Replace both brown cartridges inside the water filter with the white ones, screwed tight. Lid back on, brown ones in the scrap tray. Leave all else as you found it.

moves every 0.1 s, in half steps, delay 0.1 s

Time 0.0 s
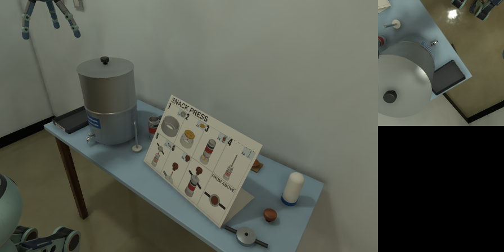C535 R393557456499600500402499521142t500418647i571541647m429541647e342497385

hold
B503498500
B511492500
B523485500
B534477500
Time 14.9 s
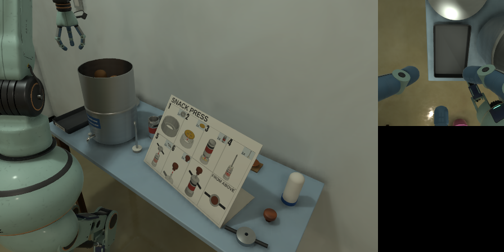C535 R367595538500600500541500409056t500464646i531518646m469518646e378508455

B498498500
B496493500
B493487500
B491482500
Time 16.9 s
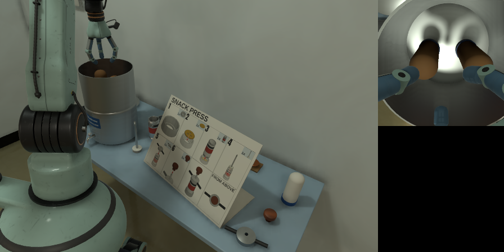C535 R414595499500600500541500409056t500464646i531518646m469518646e425508415

B496492500
hold
hold
hold
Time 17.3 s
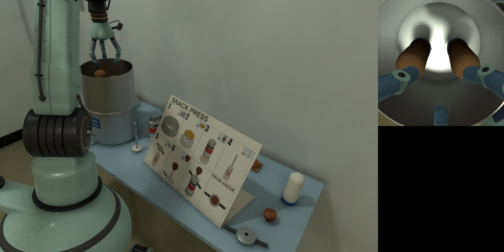C535 R417595497500600500541500409056t500464646i531518646m469518646e427508414

hold
hold
R510508493499502498500
R517518485496506495500
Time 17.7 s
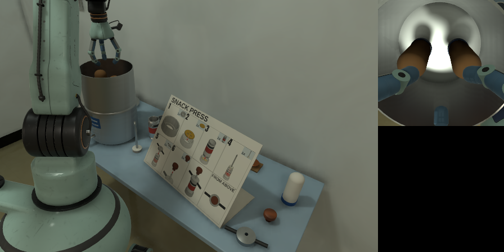C535 R417595497500600500541500409056t500464646i531518646m469518646e427508414

R528528477495510494500
R534536472494512492500
R529538479495510494500
R518538487498506494500
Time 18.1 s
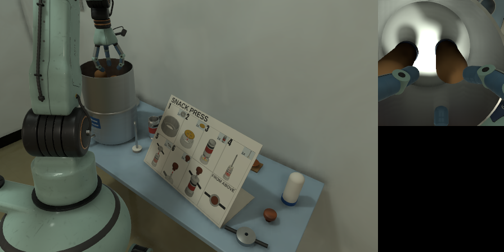C535 R423602492505600496534494406056t500464646i531518646m469518646e428508413

R510540493t500504499i495497499m504497499
R505540496t500499500i500499500m499500500
R502536499500502500500t500504499i495497499m505497499
R500530500t500504501i496498501m503498501
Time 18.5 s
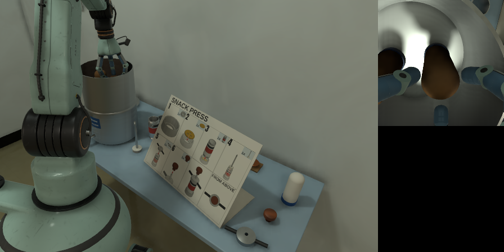C535 R425610490507600495532493406052t500465646i529517646m470517646e428509416

R500516500t500510501i491495501m509495501
R500504500t500510501m505497501
Rt500505497i491495496m509495496
Rt500516492i477487487m523487487
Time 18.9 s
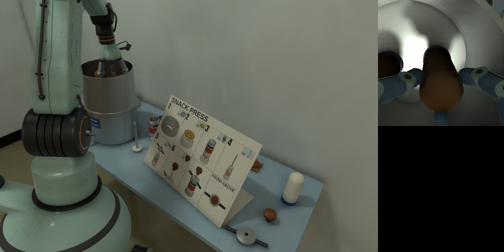C535 R425613490507600495531493405044t500471648i526515648m473516648e428510416

Rt500526485i466480476m535480477
R500500500500494500500t500524488i469482480m531482481
R498498501497464502500t500526487i467481478m534481479
R498498501495432504500t500525488
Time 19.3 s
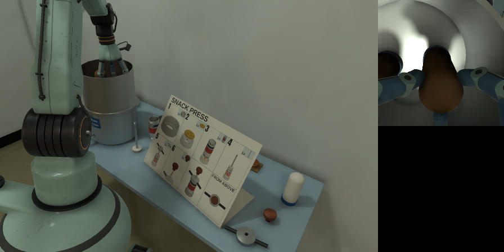C535 R425613490507600495536493407042t500471645i524515646m473514646e428510417

R497498500494406505500i469479479m536484479
R497496500492390503500i471477480m537486479
R499496498491382504500m538485478
R499496498491380504500
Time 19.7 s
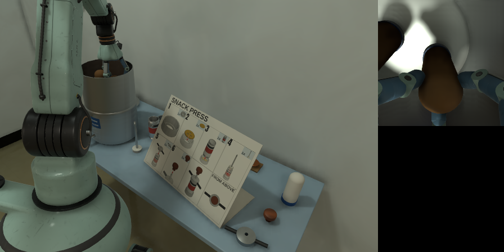C535 R425613490507600495588491454042t500472645i523515645m473514646e428510416

R500496500491382504500
R502496499489382505500
R502496499489384505500
R502496499489384505500
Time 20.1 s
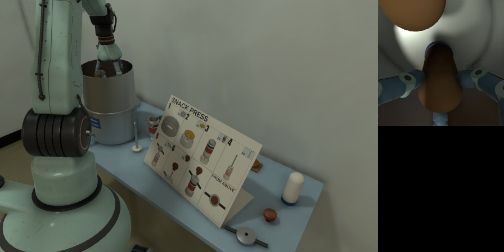C535 R425613490507600496592495540041t500471645i524513645m474514647e428510416

R502496499488382504500i470482481m536483477
R500494500490384503500
R500494500490382503500
R502494499490382503500
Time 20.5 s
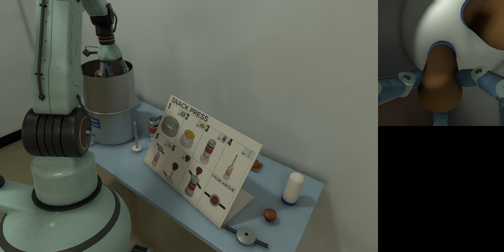C535 R425613490506600496528502596041t500470646i524513644m474514646e428509416

R503494500490384503500t500527487i470483483
R501494502490384503500
R501494502488384501500
R501494502488382501500i468485483m533483478
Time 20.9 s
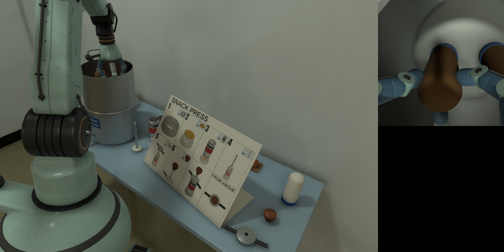C535 R425613490506600496444506583041t500470646i525512644m475514646e428510416

R503494500490382503500
R503492500491384504500
R501492502491382501500i466486482m531482480
R500494500491382501500
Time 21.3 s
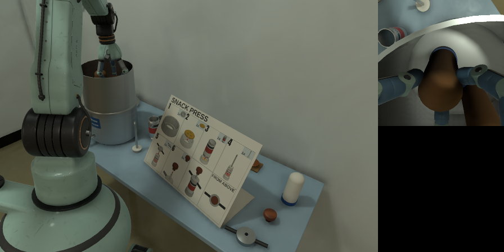C535 R425613490505600495401506509042t500471646i526512645m477515645e428510416

R500492500492382503500
R501492502492384503500
R501492502492384503500i465485480m531480480
R500492500492386503500
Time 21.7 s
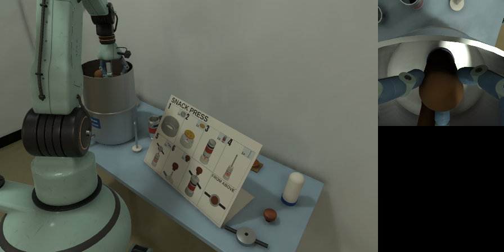C535 R425613490506600495429500429042t500471646i526513646m476516645e428510416

R500492500494398502500
R500492500496416501500
R500492500497450500500
Ri465484479m532479479
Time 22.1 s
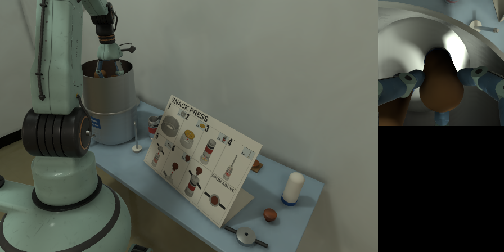C535 R425613490507600495491496401042t500472645i525514646m475516646e428510416

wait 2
Rt500513495i481491492m518488492
Rt500499500i500500501m501500500
Rt500498500i502501500m498501500
Rt500497500i503502500m497501500
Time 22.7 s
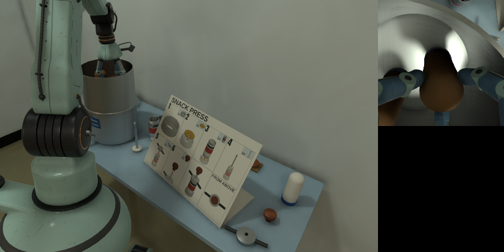C535 R425612490507600495494496400045t500471646i527515647m474517646e428510416

Ri502501499
hold
Rt500499500i502501500
Rt500498500m499500500
R500496500500518500500t500498501
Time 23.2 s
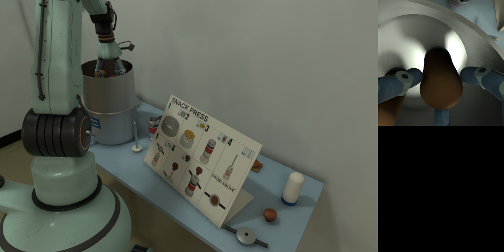C535 R425612490507600495494496400050t500468646i529517647m471517646e428510416

R500488500504550499500t500498501i501501500m499500500
R500486500506582498500
R499490498508604497500t500499500
R500496500508614497500
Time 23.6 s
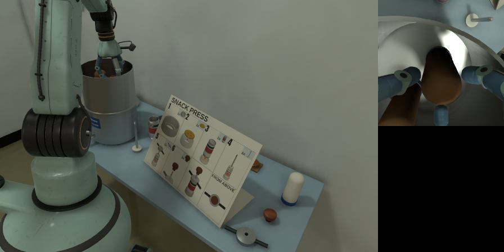C535 R425609490506600496442500419053t500466647i530517647m470517646e428509415

R500498500508616497500m499500500
R500500500508616497500
R500500500508616497500
R500500500506618495500
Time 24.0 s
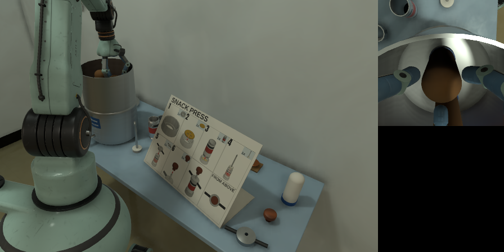C535 R425609490506600496400505492054t500465646i530517647m470517646e428509414

R500500500506618495500
R500502500508616497500
R500502500508616497500
R500500500506616495500
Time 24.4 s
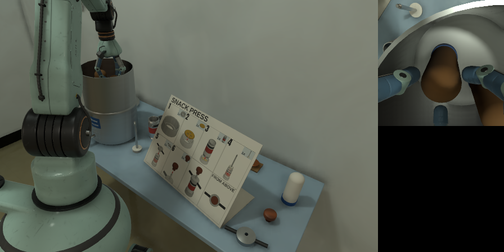C535 R425610490506600496431507572054t500465646i530517647m470517646e428509414

R500500500506616495500
R500500500508618497500
R500500500508618497500
R500500500508616497500
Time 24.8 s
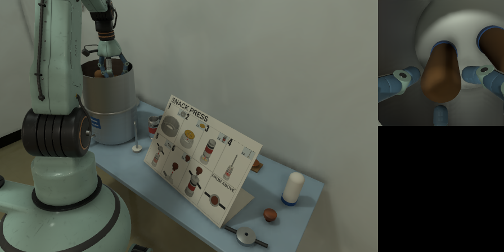C535 R425610490506600496512504599054t500465646i530517647m470517646e428509415

R500502500506616495500
R500502500506618495500
R500500500508618497500
R500500500508618497500
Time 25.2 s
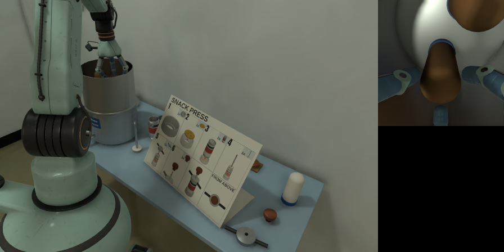C535 R425610490506600496584498554054t500465646i530517647m470517646e428509415

R502500499506616495500
R500500500506616495500
R500500500508616494500
R500502500508616494500
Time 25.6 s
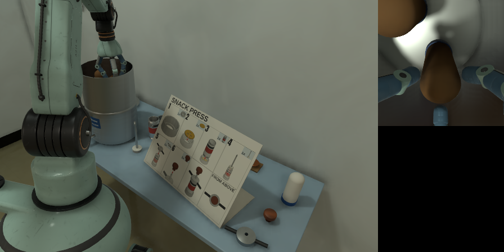C535 R425610490506600496595493470054t500465646i530517647m470517646e428509415

R500506500508618497500
R500512500508610497500
R500514500505594496500
R500512500503566498500t500511500i490494500m510495500
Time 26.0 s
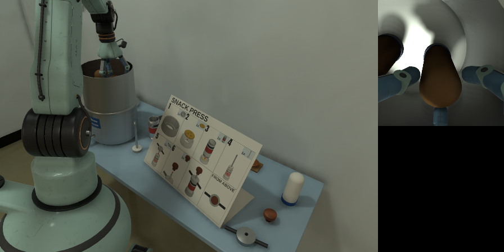C535 R425612490506600496543494410054t500465646i530517647m470517646e428509416

R500506500502530499500
R500502500t500508500i493496500m507496500
Rt500506497i491495496m509494496
Rt500517492i477487487m523486488
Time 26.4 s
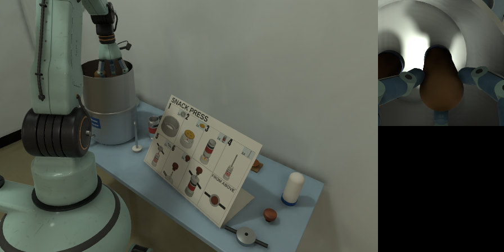C535 R425612490506600496531494405044t500471647i526515648m474515647e428510416

Rt500527485i465480476m534480477
R500500500500482500500t500527486m534480477
R500500500498450501500
R500498500495418504500i467481478m534481478
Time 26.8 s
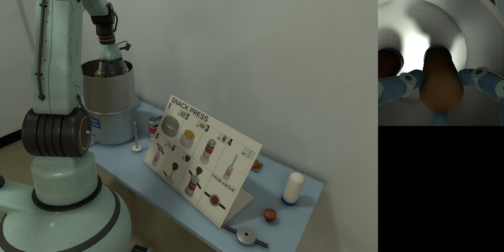C535 R425613490506600496547494412041t500472646i525515646m474514646e428510416

R500498500492396503500
R500498500492386503500
R500498500494384505500
R500496500494384505500
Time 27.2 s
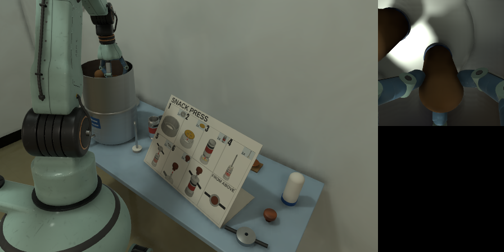C535 R425613490506600496596494474041t500472645i524515645m473513646e428509416

R500496500492382503500i469480479m536482477
R500496500491382504500
R502496499491384504500i470480481m536483477
R502496499492382503500
